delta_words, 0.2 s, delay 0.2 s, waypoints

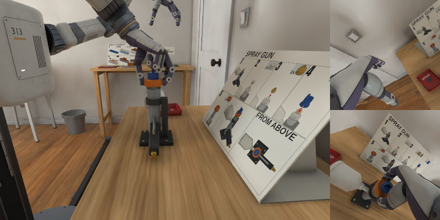R -34 90 547, 0 100 0, 100 0 4, 46, tips 15 16 124, 24 77 125, 6 77 125, -10 43 56, -22 42 51. L 0 -103 926, 0 100 0, -100 0 -4, 96, tips 15 12 123, 21 -106 124, 4 -106 125, -13 -107 122, -28 -104 102. Camera 276, 0 31 95, 100 1 0

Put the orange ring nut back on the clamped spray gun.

R right 1 down 3 near 1 cw 37 tipleft 1 close 14t504534490i498482496m500482495r500500500l501499501 L right 1
